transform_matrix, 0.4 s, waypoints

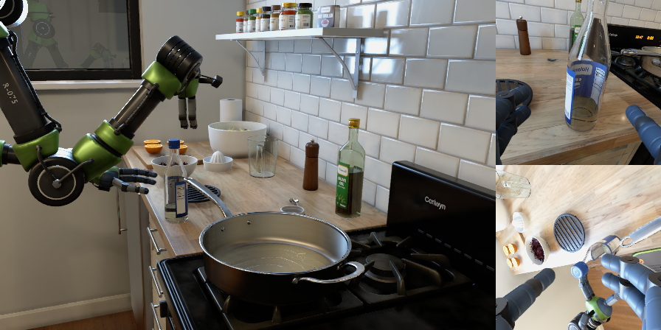R 517 -42 316, 20 54 -82, -27 -77 -57, 50, tips 0 -34 145, 12 33 147, -12 33 147. L 417 77 104, 93 -32 -20, -33 -95 1, 104, tips 0 61 145, 12 -60 147, -12 -60 147. Camera 243 -1172 485, 35 90 -25, 93 -35 1
right matrix: 0.941 -0.274 0.197 0.517 -0.337 -0.772 0.539 -0.042 0.004 -0.574 -0.819 0.316; gripper: 0.050; thumb: 0.000 -0.034 0.145; index: 0.012 0.033 0.147; middle: -0.012 0.033 0.147
left matrix: 0.189 -0.327 0.926 0.417 -0.059 -0.945 -0.321 0.077 0.980 0.006 -0.198 0.104; gripper: 0.104; thumb: 0.000 0.061 0.145; index: 0.012 -0.060 0.147; middle: -0.012 -0.060 0.147

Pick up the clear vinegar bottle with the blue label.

right matrix: 0.941 -0.274 0.197 0.517 -0.338 -0.771 0.539 -0.042 0.004 -0.574 -0.819 0.316
left matrix: 0.162 -0.341 0.926 0.416 -0.059 -0.940 -0.336 0.074 0.985 0.000 -0.173 0.103; thumb: 0.000 0.061 0.146
